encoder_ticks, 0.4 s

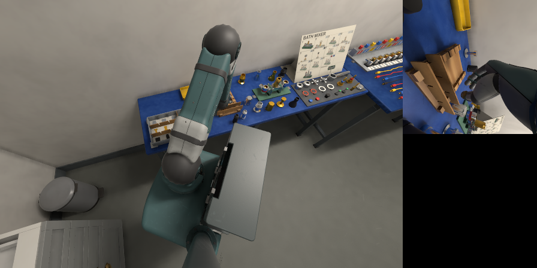R joints 94 50 119 -42 -56, 4 -555 90, -53 -41 -75, 61 -79 0, 17, tips 15 34 124, 21 65 126, 3 65 125. Torso joints 703. Base. Head -71 62. Camera -39 112 856, 15 -44 -88, -95 -33 0
3115,2616,3402,1565,1412,17,15,34,124,21,65,126,3,65,125,703,0,0,2048,1240,2754

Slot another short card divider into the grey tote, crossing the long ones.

3124,2643,3393,1547,1411,17,15,34,124,21,65,126,3,65,125,703,0,0,2048,1242,2754
